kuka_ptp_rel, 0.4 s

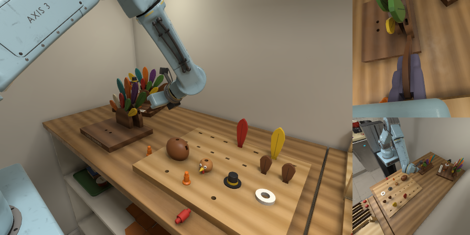R joints 1 45 -8 99 44 82 15, 595 96 143, 2 82 -58, 100 -2 -1, 6. Torso joints 574. Base. Camera 144 -400 363, 69 62 -38, 66 -75 -1

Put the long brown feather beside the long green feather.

PTP_REL {A1 -0.89, A2 1.82, A3 2.53, A4 1.46, A5 5.03, A6 -0.94, A7 -2.71}
GRIP(0.0)
